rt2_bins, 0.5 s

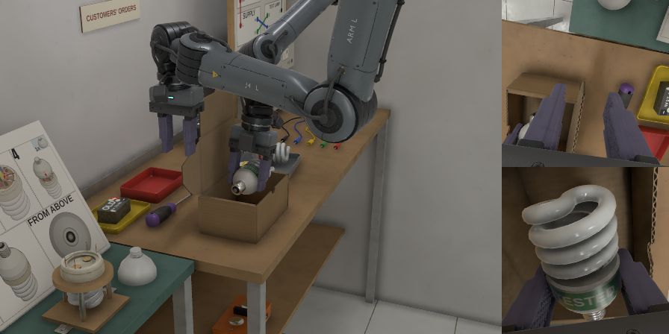R 398 -16 100, 9 18 -98, -99 -7 -10, 60. L 455 160 229, 0 0 -100, 100 9 0, 39. Base. Camera -236 1160 661, 44 -82 -37, -88 -47 0

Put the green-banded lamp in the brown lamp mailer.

0 134 128 83 128 128 128 102 128 127 127 128 128 127 148 128 128 128
